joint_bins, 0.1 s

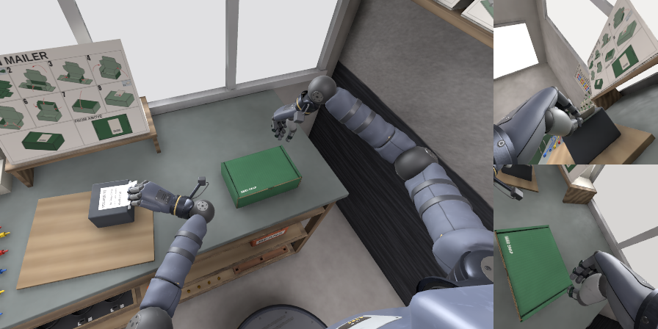R joints 70 38 -55 78 69 -82 1, 636 -228 175, -18 -10 -98, 84 50 -21, 12, tips 15 33 125, 21 60 126, 4 60 125, -12 61 122, -27 63 109. L joints 43 19 -61 72 -49 -95 95, 675 273 98, 53 66 -53, -33 -41 -85, 0, tips 16 -41 124, 17 -53 125, 6 -44 73, -10 -40 65, -21 -39 59. Torso joints 642. Base. Camera 192 187 810, 50 -32 -81, -45 -89 7

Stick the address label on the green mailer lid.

128 128 128 128 128 128 128 33 128 128 128 128 128 128 128 128 128 128 128 128 128 128 128 128 128 128 128 128 128 128 2 128 128 128 128 128 128 128 128 127 128 128 127 128 128 128 128 128 128 128
